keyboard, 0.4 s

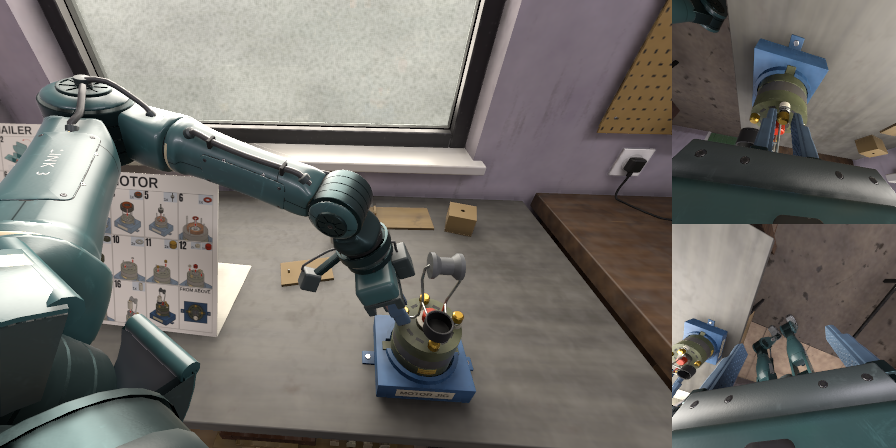R 396 241 37, 0 100 0, 57 0 -82, 110. L 96 377 279, 44 90 0, 2 -1 100, 21. Base. Camera 526, 0 61 79, 100 0 0

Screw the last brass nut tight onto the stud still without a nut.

L> d1 f1 s5 q40
